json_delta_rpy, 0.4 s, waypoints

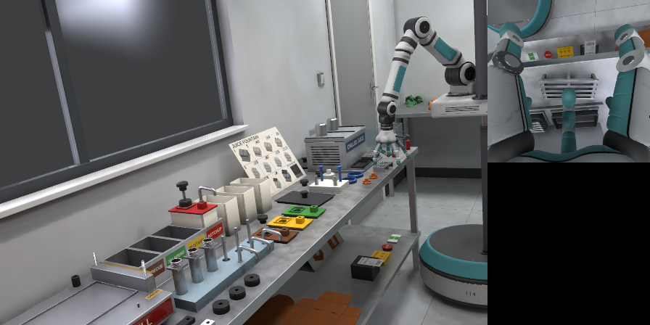R 348 367 54, 7 -1 -100, 87 49 6, 121, tips 0 -105 139, 98 -32 140, 48 66 147, 11 -15 113, -78 -25 147. Base. Camera -349 2556 616, 57 -80 -21, -82 -55 -14

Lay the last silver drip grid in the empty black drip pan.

{"arm": {"position": {"x": 0.4, "y": -0.2, "z": -25.0}, "rotation": {"roll": 0.2, "pitch": -0.1, "yaw": 0.0}, "grip": 0.77, "thumb": {"thumb_x": 0.0, "thumb_y": 0.0, "thumb_z": -0.8}, "index": {"index_x": 0.1, "index_y": 0.1, "index_z": -0.1}, "middle": {"middle_x": 0.8, "middle_y": 0.4, "middle_z": 0.1}, "ring": {"ring_x": 0.1, "ring_y": -0.1, "ring_z": 0.0}, "little": {"little_x": -0.1, "little_y": 0.0, "little_z": -0.1}}, "base": {"forward": 0.0, "left": -0.1, "turn_left": 0.0}}
